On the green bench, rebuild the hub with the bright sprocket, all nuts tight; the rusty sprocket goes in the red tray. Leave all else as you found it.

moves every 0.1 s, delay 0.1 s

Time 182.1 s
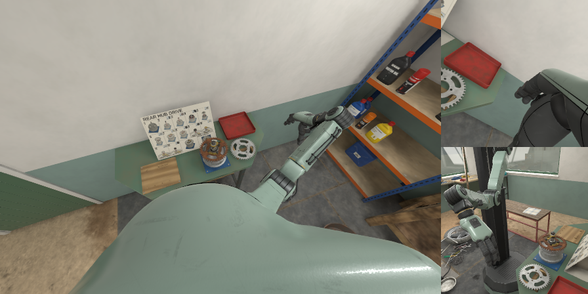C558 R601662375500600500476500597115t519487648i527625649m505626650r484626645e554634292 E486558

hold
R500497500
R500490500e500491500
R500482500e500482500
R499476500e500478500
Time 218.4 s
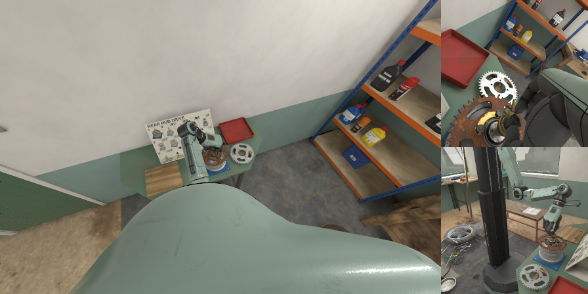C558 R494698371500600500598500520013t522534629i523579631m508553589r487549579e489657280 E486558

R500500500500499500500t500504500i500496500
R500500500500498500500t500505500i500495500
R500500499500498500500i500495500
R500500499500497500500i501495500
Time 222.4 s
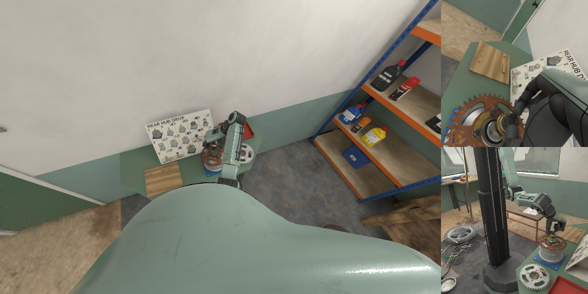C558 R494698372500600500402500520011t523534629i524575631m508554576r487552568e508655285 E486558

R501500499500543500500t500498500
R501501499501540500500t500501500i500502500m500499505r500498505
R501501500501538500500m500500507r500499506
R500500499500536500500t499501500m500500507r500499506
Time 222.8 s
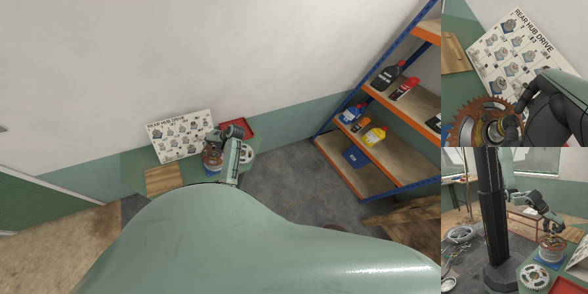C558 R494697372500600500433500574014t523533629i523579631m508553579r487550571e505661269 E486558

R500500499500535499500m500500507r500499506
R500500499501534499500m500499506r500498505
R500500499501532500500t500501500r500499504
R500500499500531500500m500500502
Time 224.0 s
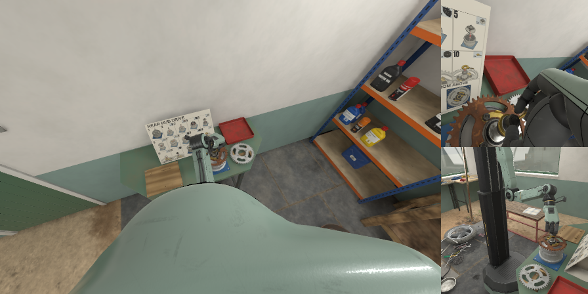C558 R494698371500600500571500570012t522534629i524579631m508552590r487549579e495661267 E486558

R499500500499540500500
R499500499499538500500
R499499499499523500500
hold
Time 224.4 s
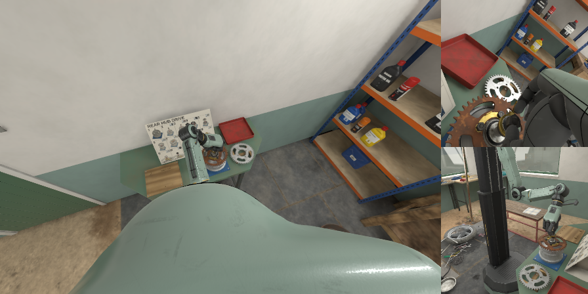C558 R494697371500600501598500522012t522534629i524579631m508552590r487549579e490657279 E486558

hold
hold
hold
R500501501499499500500t500502500i500498500
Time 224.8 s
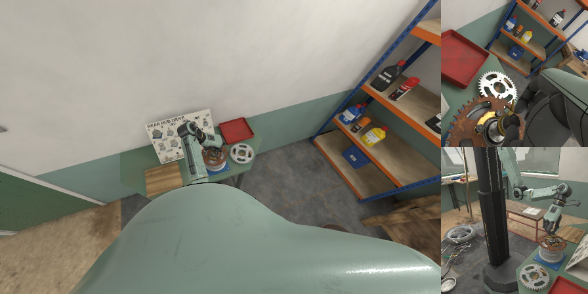C558 R494697371500600500598500520012t522534629i524579631m508552590r487549579e489657280 E486558

R500501501500498500500t500504500i500495500
R500500500500498500500
R500499499500497500500t500503500i501495500
R500499500500496500500t500497500i501495500
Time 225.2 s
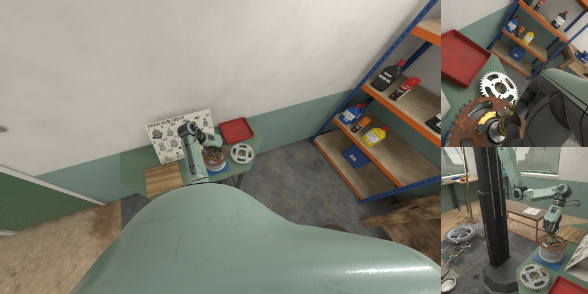C558 R494697371500600499597500523007t522537629i524575631m508552590r487549579e490657279 E486558

R501500500500492500500t500500498i500497498m500500499
R501501501500478500500t500501498i500497498m500500497r500500498
R500501501500465500500t500504498i500496498m500500496r500500496
R500500500500461500500t500505499m500500496
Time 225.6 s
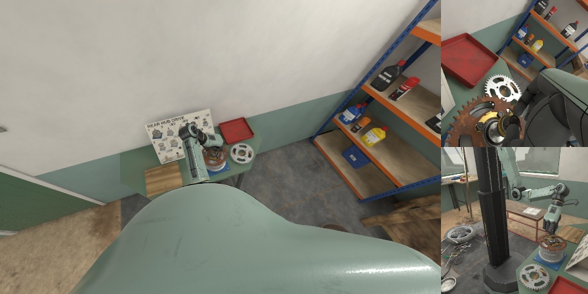C558 R494697371500600499589500546007t522536628i524573630m508552588r487549578e493660271 E486558

R501500500501462500500i501496499m500500496r500500497
R501501500501464501500t500505498i501495498m500500496r500501497
R500501500500466501500t500507497i501494498m500500497r500501497
R500501501500468500500m500500497r500501497
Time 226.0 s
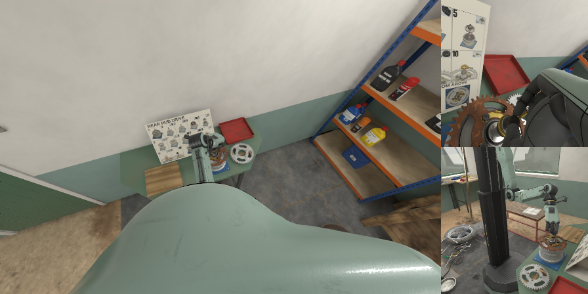C558 R494697372500600499550501586007t523537629i524573630m508552582r487549574e498662261 E486558

R500501501501468500500t500508497i501493498m500501497r500501497
R501501500501468501500i501493497m500501497r500501497
R501501500500469501500t501509496i501492497m500501497
R501501501500469500500
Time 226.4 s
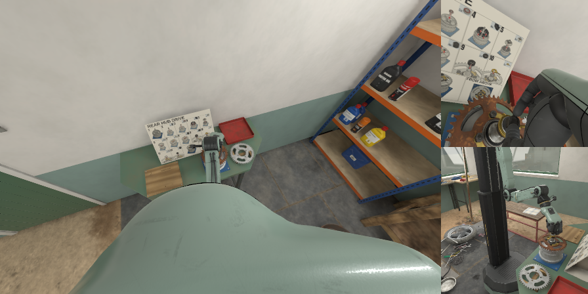C558 R494697372500600500504500600007t522537629i524573631m508553579r487551570e501663259 E486558

R500501501500469500500t501510495i502492496m500500498r500501498
R500501501500468500500
R500501501500467501500
R500501501499465501500
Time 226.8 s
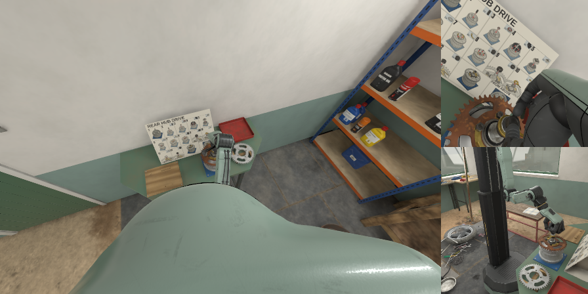C558 R494697372501600501457500590007t523537629i525572630m508553576r487552568e503662266 E486558

R500501501499463500500
R500501501499462500500
R500501501499460500500
R499501501499457500500
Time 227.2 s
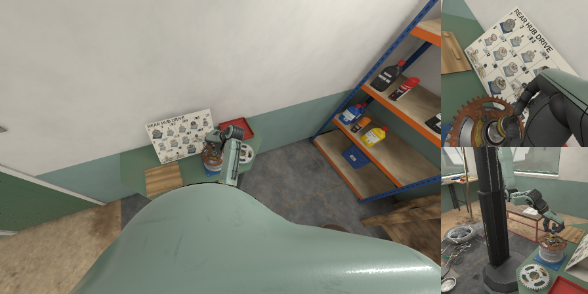C558 R494697372501600501415500553007t523537629i525572630m508553576r487552568e507657280 E486558

R499501501499456501500
R499501501499455501500
R499501501499462500500
R500501501499479500500
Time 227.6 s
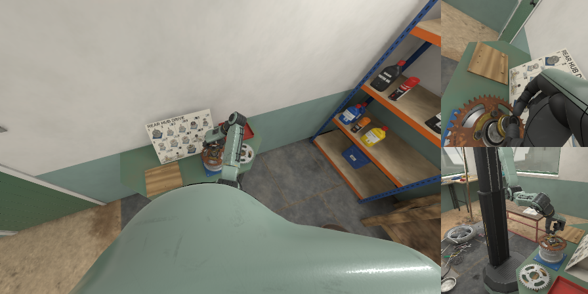C558 R493697372500600501401500489007t523537629i525572630m508553576r487552568e509648298 E486558

hold
hold
R500500500500500500500
hold
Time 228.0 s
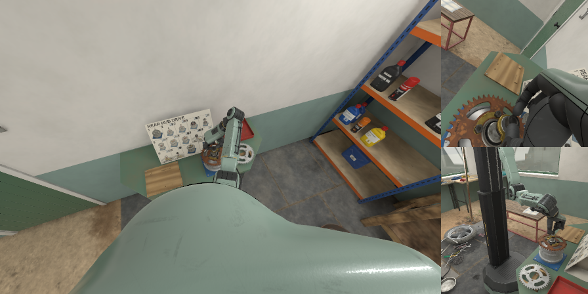C558 R493697372500600501402500478007t523537629i525572630m508553576r487552568e509647299 E486558

hold
hold
Rt500509496i500492497
R500501501500501500500t500505498i500496499
R500501502500502500500t501500500i501500500
